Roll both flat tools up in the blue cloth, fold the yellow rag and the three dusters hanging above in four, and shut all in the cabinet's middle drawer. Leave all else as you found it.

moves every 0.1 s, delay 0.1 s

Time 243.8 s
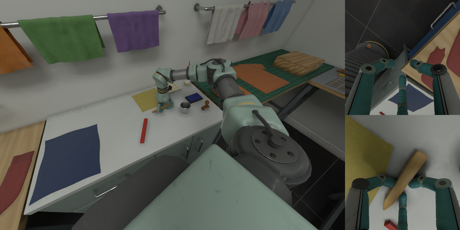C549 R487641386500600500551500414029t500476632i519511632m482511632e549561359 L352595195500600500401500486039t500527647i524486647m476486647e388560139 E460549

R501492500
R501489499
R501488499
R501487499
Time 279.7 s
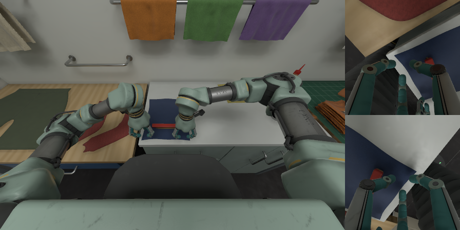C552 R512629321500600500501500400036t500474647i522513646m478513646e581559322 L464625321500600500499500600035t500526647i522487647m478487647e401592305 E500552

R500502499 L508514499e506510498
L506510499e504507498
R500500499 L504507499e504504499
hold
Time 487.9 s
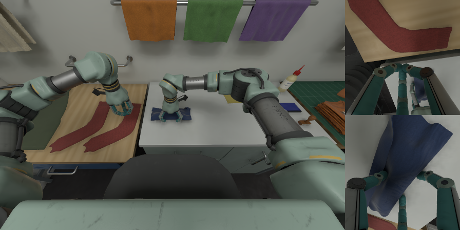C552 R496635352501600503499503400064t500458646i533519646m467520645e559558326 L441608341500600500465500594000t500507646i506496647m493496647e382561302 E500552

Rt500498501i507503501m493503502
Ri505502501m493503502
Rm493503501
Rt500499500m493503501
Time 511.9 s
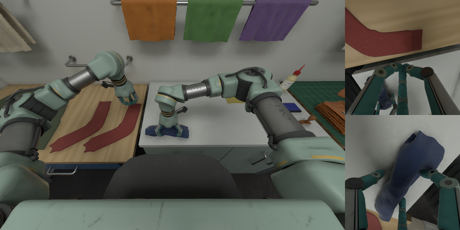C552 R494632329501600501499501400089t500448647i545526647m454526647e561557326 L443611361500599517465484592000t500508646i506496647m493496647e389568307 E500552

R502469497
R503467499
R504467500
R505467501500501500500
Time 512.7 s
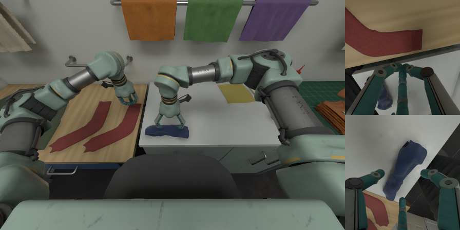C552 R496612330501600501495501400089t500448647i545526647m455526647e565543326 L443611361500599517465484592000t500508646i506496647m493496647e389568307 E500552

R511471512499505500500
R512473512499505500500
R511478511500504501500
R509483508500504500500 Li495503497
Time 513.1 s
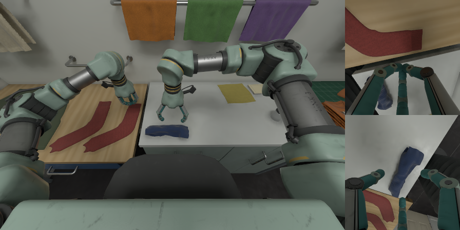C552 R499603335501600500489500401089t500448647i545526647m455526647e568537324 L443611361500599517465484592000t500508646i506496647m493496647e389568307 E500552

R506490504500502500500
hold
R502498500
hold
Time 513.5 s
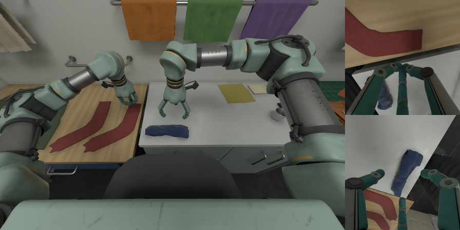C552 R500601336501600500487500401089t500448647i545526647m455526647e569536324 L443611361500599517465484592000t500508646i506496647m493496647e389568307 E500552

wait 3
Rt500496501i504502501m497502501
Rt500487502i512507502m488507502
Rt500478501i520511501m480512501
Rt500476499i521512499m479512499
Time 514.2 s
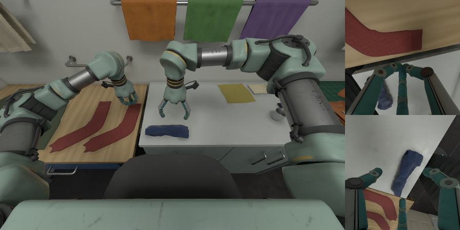C552 R501601336501600500487500401116t500434649i557533649m443533649e569536324 L443611361500599517465484592000t500508646i506496647m493496647e389568307 E500552

Rt500485498i514508498
Rt500492498
Rm498501499
hold
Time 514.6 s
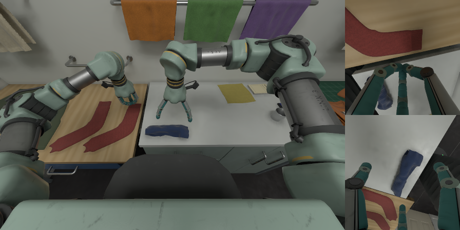C552 R501601336501600500487500401142t500418647i571541647m429541647e569536324 L443611361500599517465484592000t500508646i506496647m493496647e389568307 E500552

Rt500501500
Rt500501500 B500496501
B500489501
B500480503
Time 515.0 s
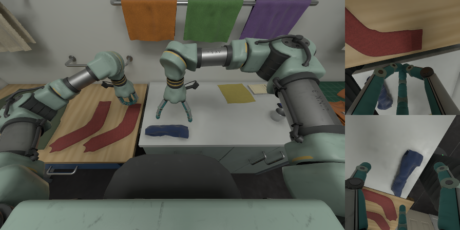C552 R501601336501600500488500401142t500418647i571541647m429541647e571536324 L443611360500599517465484592000t500508646i506496647m493496647e391568307 E500552

B500472503
B499463505
B499456505
B499450507
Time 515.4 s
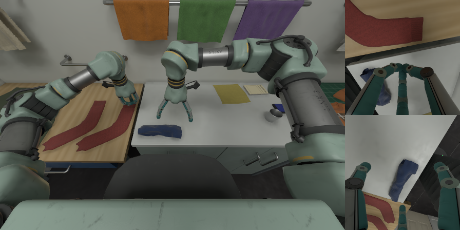C552 R505601336501600500488500401142t500418646i571541647m429541647e572536324 L447611360500599517464484592000t500508646i506496647m493496647e392568306 E500552

B500444507
B500439508
B500434508
B499431509
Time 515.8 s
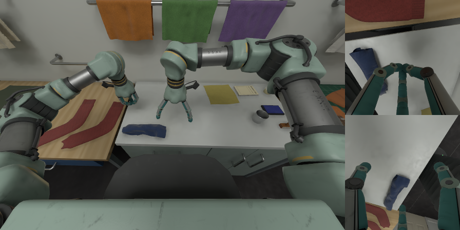C552 R512601336501600500489500401142t500418646i571541647m429541647e581537324 L453611359500599517464484592000t500508646i506496647m493496647e401568305 E500552

B499428509
R501498498 B499426509
B499425510
B500426510
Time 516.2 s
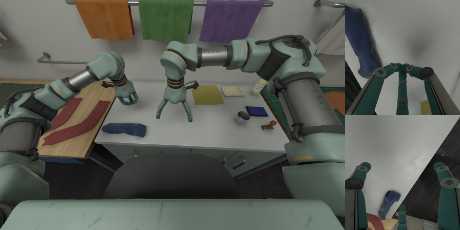C552 R514601334501600500489500401142t500418646i571541647m429541647e582537323 L455611357499599517464484592000t500508646i506496647m493496647e403568303 E500552

B500428509
B500430509
B499432509
B499436508
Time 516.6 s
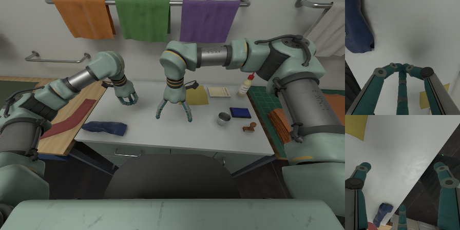C552 R507602337501600500488500401142t500418646i571541647m429541647e575537325 L449612361500599517464484592000t500508646i506496647m493496647e395569306 E500552

B499442507
B500448507
B500454506
B500461505
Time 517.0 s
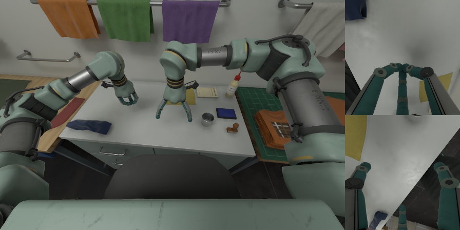C552 R504598336501600500488500401142t500418646i571541647m429541647e572533324 L446608360499598517465484592000t500508646i506496647m493496647e392565307 E500552

B499469504
B499477503
B500485502
hold
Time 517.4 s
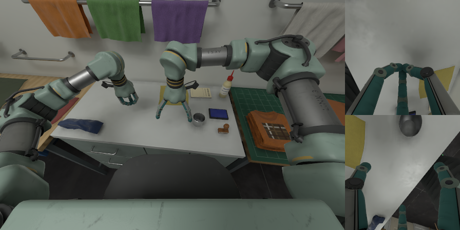C553 R503604333501600500488500401142t500418646i571541647m429541647e571539321 L445614358499598517465484592000t500508646i506496647m493496647e391571304 E500552

hold
hold
hold
hold
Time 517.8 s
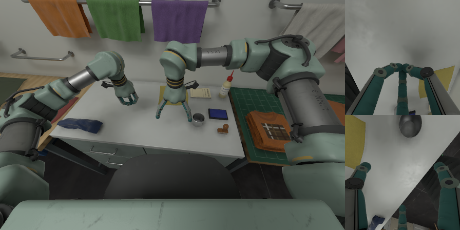C553 R502604333501600500488500401142t500418646i571541647m429541647e571539321 L444614358500599517465484592000t500508646i506496647m493496647e391571304 E500552

hold
hold
hold
hold
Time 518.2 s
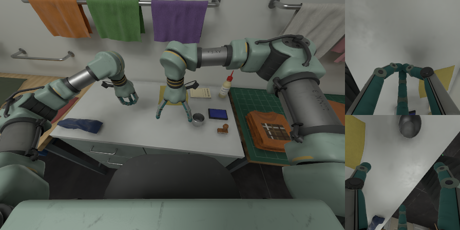C552 R506603333501600500487500401142t500418646i571541647m429541647e575538321 L449613358500599517466484593000t500508646i506496647m493496647e394570305 E500552

R502499501t500504500i497498500m503498500 L502499500
R503499503t500512500i490494500m510494500 L504498501t500501499i499500498m501500498
R506499508500501500500t500512500m510494500 L508498503499501500500t500511501i507496500m493496500
R508499512t500510500i491495500m510495500 L512498505t500517500i513492500m488493500
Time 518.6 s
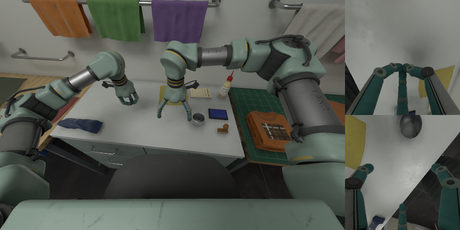C553 R503604335501600500487500401127t500429647i562536647m438536647e571539321 L445614358500599517465484592003t500511646i508496646m492496646e392571305 E500552

R511500517500501500500t500506500i491495500m510495500 L515499507498502500500i513492501m488493501
R512500520500502500500t500505500i491495500m510495500 L518499509498502500500t500507500
R513501522t500505500i491495500m509494500 L518500510497502500500i504498500
R513502523501502501500t500506500i491495500m509494500 L520500511497502500500
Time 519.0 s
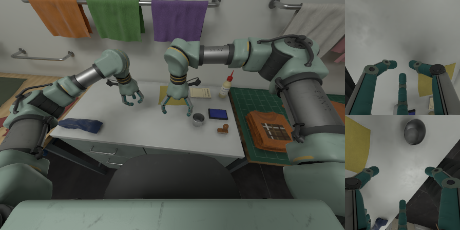C552 R510603341501600499485500401105t500437647i552530647m449529647e577538320 L454613362500599514468486594031t500525646i520488647m481489647e401569309 E500552

R513503523t500507500i491495500m510494500 L520501511497502501500
R513504523500502500500t500508500i491495500m510494500 L520501511498503501500t500499500
R513505523500502500500t500508500i491494500m510494500 L519501510498503500500
R512506522500502500500t500508500i490494500m510494500 L518501510498503500500
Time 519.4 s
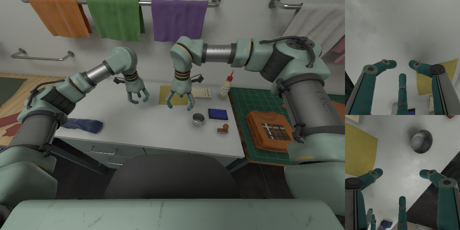C552 R514605348501600500483500402081t500446647i541524647m461522647e578539320 L461614365500599511471489595031t500524646i521488647m480489647e408569313 E500552

R511506522501502500500t500508500i489494500m511494500 L517502510497502500500t500499500i499500500
R510507521501502500500t500511500i489494500m511494500 L518503510497502500500
R510507521t500512500i488493500m511494500 L518503510497502500500
R509508520500502500500t500512500i489493500m507496500 L517503510498502500500
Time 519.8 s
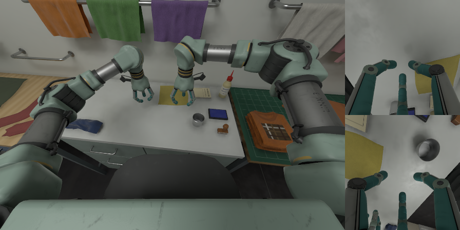C552 R518607356500600500481500402053t500459647i528516647m474515647e578541320 L466615369500600507473493596030t500523646i520488646m480489647e415569316 E500552

R508508520500502500500t500513499i494497499m505497499 L516503510498502500500
R508508520t500513499i496498499m504498499 L516503510498502500500
R507508519500502500500t500503499i494497498m505497498 L515504510498503500500
R506509519501502500500t500508497i485491494m515491494 L515504510497503500500
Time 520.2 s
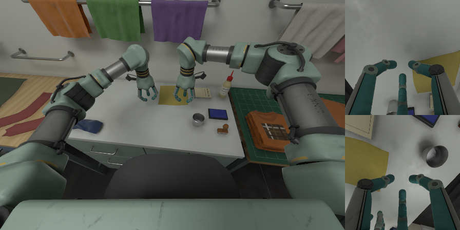C552 R520610363500600499479500402033t500473646i520512646m480512646e576543321 L471617372500600504475496597030t500523646i520488646m480489647e422569319 E500552

R505510518501502501500t500502500i499500500m500500501 L515505509
R504510517501502501500t500508498i493496497m507496497 L514505509497502500500
R504510517t500499502i507504503m493504503 L514505508498502500500
R503511516500501500500t500500501i501500500m501500500 L514505508498502500500
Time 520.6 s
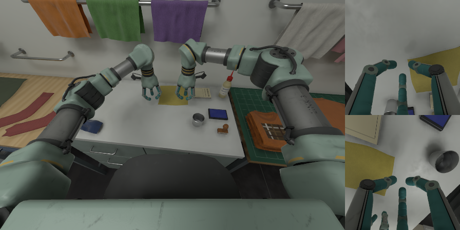C552 R521614369500600500477500403020t500478645i513508644m486508644e574546321 L476619375500600501478499598030t500523646i520488646m480489647e430570321 E500552

R503512516t500499502i507504503m494504503 L513506508
R502514515m496502501 L512508508
R502516515 L512511507
R502518514i501501500 L511512507
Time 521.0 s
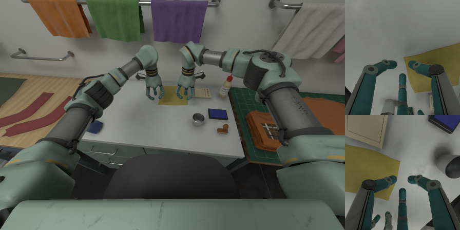C552 R522618374500600500476500403029t500477647i519511647m481511646e571548322 L479621378500600500479500598030t500523646i520488646m480489647e436570322 E500552

R501519513 L511514507
R502519512 L510514506
R501519511 L509515505
R501518510 L508514504
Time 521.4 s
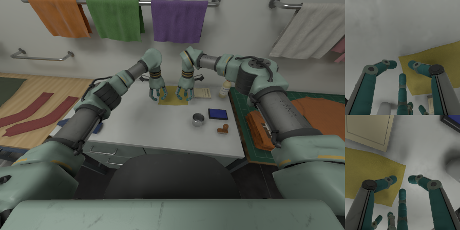C552 R523625378500600499476499403030t500477647i520512647m480511646e566553323 L483626381500600499479501598030t500523646i520488646m480489647e442572322 E500552

R501516508 L506512504
R501514506 L505509503
R502510504 L504506502
R501507502 L503504500
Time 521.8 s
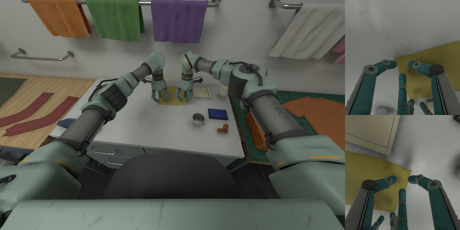C552 R523631382500600499476499403030t500477647i520512647m480511646e561558323 L485631383500600500479501598030t500523646i520488646m480489647e448573322 E500552

hold
hold
hold
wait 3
R500498497 L499498497
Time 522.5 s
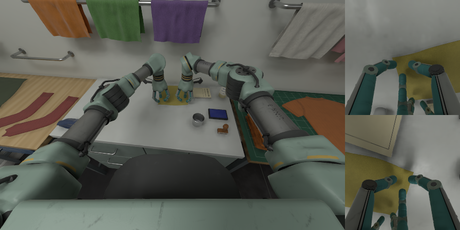C552 R523632383500600500476500403030t500477647i520512647m480511646e560559323 L486632383500600500479500598030t500523646i520488646m480489647e449573322 E500552

hold
R500498497
L499498497
R500499497
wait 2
R500501498 L500500498
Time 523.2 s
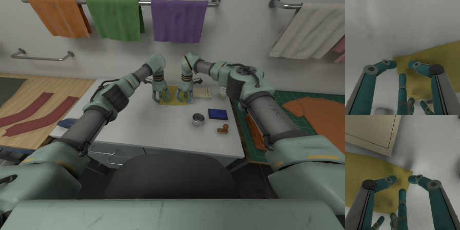C552 R523632382500600500476500403030t500477647i520512647m480511646e560559323 L485632383500600500479500598030t500523646i520488646m480489647e449574322 E500552

R500503498 L500503498
R500506499 L500506498
R500507499 L500507498
R500508499 L501507498
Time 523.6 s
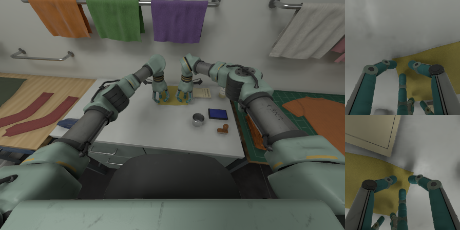C552 R523634383500600500476500403030t500477647i520512647m480511646e559560323 L485634383500600500479500598030t500523646i520488646m480489647e449574322 E500552

R500508499 L501507498
R500507499 L501507498
R500506499 L500506498
hold
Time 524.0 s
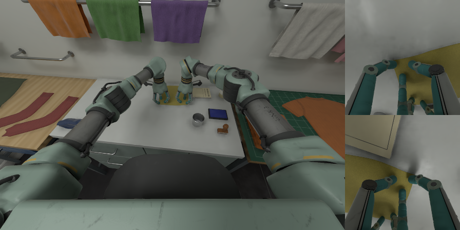C552 R523636383500600500476500403030t500478647i520512646m480511646e558562323 L486636383500600500479500598030t500523646i520488646m480489647e451575321 E500552

hold
Rt500499500
L499501498i501500501
Ri501500501 Lt500500501m499499500
R500501497
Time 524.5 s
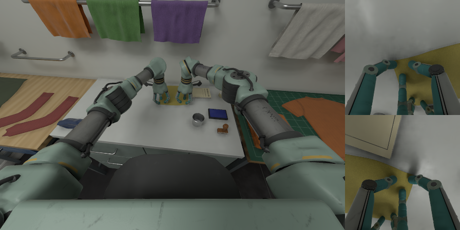C552 R523637383500600500476500403030t500477646i519511646m480511646e557562323 L486636384500600500479500598029t500523647i519489646m480488647e451575322 E500552

Rt500499500
hold
Ri502501501
Rt500504500i497498500m504498500 Lt500495500i496502500m504503500
R500501498
Rt500504500i496498500 Lt500495500i496502500m505503500
R500501498t500504500i497498500m504498500 Lt500495500i496502500m505503500
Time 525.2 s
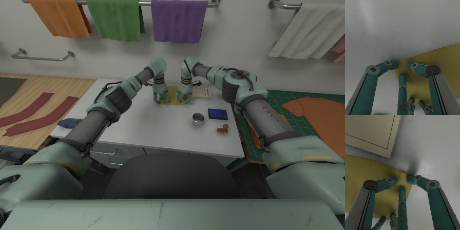C552 R523637383500600500476500403024t500480646i517509646m482510646e557562323 L486636384500600500479500598022t500518647i516491646m482490647e451575322 E500552

Rt500504500i497498500m504498500 Lt500495500i496502500m505503499
Rt500504500i497498500m504498500 Lt500495500i496502500m506503499
Rt500504501i497498501m505498500 Lt500495500i496502500m504501499
Rt500504501i497498501m501500500 Lt500495500i497502500m501500499
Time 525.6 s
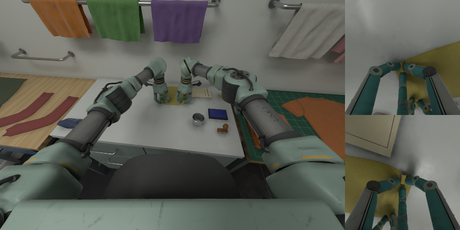C552 R522636383499600500476500403015t500486647i513507646m484509647e557562323 L486636384501600500479500598011t500511647i511493646m485492647e451575322 E500552

Rt500505500i496498500 L498502498t500495500i496502500
Rt500506500i495498500 Lt500495500i497502500
Rt500506500i495498500 Lt500495500i497503500m501500500
Rt500505500i496498500 L499502497t500499499i499502499
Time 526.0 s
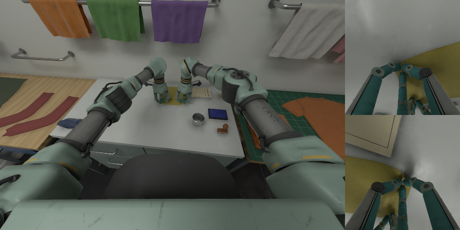C552 R519632383499600500478500403008t500492647i508506647m484509647e554558323 L483632383500600500478500598008t500507647i509493647m484491647e449571321 E500552

Rt500506500i499499500 Lt500495497i494505497m506503498
Rt500505497i495496497m505497498 Lt500491495i490507494m511506495
Rt500508495i490493494m509494496 Li489508494m511506495
Rt500510494i488490493m511493495 Lm507504496
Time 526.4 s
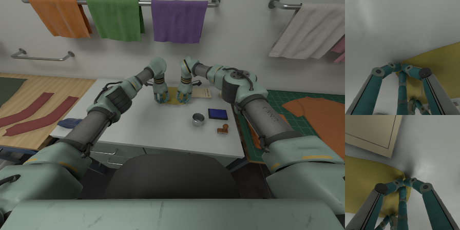C552 R519632383500600500478500403004t500494647i507507647m488507645e555558323 L483632383500600500478500598001t500506647i508493646m492495644e449571321 E500552

Ri488491493
R500502497
L500501497
R499502497
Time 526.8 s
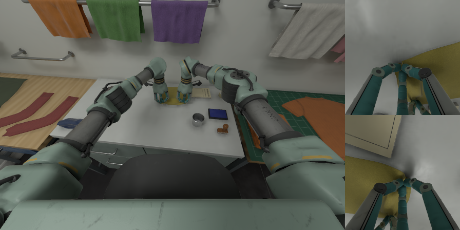C552 R523636384500600500476500403001t500494647i507507647m492504644e557562323 L486636384500600500479500598001t500506647i508493646m492495644e451575322 E500552

L501501497
R498502497
L502501497
hold
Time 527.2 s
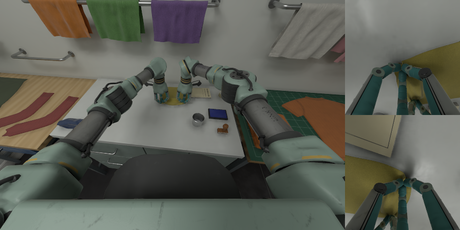C552 R522636384500600500476500403001t500494647i507507647m492504644e557562323 L486636384500600500479500598001t500506647i508493647m492496643e452575322 E500552

R499502497
L501501498
R498502497
L502501498
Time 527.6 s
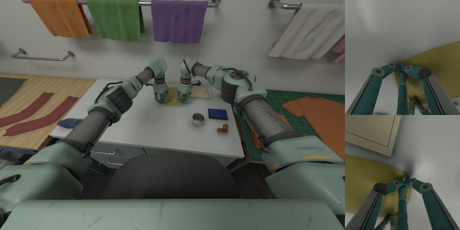C552 R518632383500600500478500403001t500494647i507507647m492504644e554558323 L483632383500600500478500598001t500506647i508493647m492496643e450571321 E500552

hold
L501502497
hold
hold
hold
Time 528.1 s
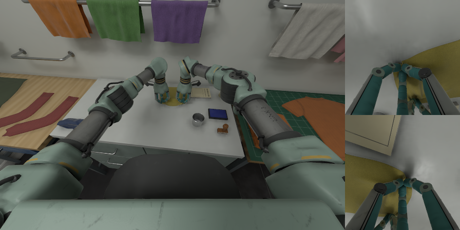C552 R518632383500600500477500403001t500494647i507507647m492504644e553558323 L484632383500600500478500598001t500506647i508493647m492496643e450571321 E500552

Rt500514492i483488489m510495494 Lt500487493i485511490m509505495
Rt500518490i479485485m514492491 L500501497t500484490i480514486m513507491
R500498497t500518489m514492490 L500498497t500483490
R500495496 L499494496m513507492
R500491496 L499490495
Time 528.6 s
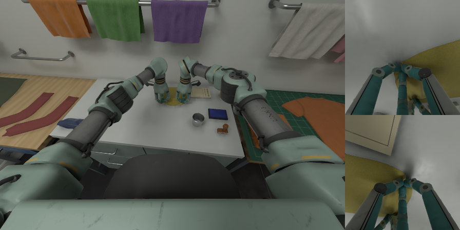C552 R521636383500600500476500403000t500494647i506507647m492504644e556562323 L487636384500600500479500598000t500505646i508493646m493496643e452575322 E500552

R500487496 L499487495i480514486
R500485495 L499485495
R500484495 L499485495
R500486495i479485485 L500486495
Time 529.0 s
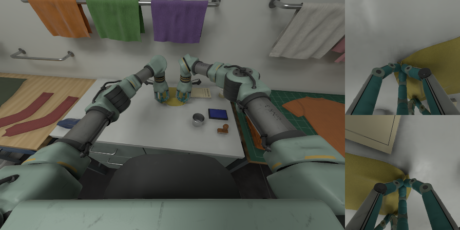C552 R521633382500600500476500403000t500494647i506507647m493504644e558560323 L487633383500600500479500598000t500505646i508493646m493496643e450574321 E500552

R500488496 L500488496
L500491497
hold
hold
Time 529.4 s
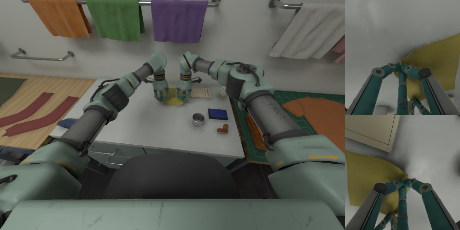C552 R521630382500600500476500403000t500494647i506507647m493504644e560557323 L487630382500600500479500598000t500505646i508493646m493496643e449573322 E500552

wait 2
R500495496 L498495496
R498492494 L497492493
R496485490500501500500 L495486490
R494480486 L493481487500501500500
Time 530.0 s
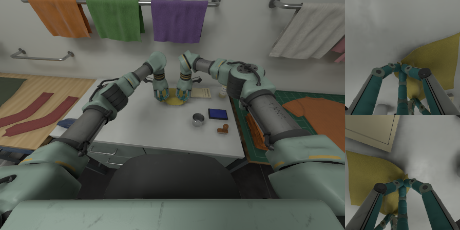C552 R521629381500600500476500403000t500494647i506507647m493504644e561556323 L487628381500600500479500598000t500505646i508493646m493496643e446573322 E500552

R492475482 L492475484
R490472479500501500500 L490472481
R489472477 L489471479500501500500
R488471477500501500500 L488471478
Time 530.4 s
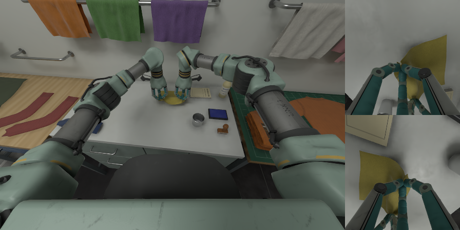C552 R518621376500600500475500403000t500494647i506507647m493504644e565550323 L484621377500600500480500598000t500505646i508493646m493496643e438571322 E500552

R488472476500501500500 L488472477500502500500
R488472475500502500500 L487471477
R487472474 L487472476499502501500
R486472473499502500500 L486472476499502500500
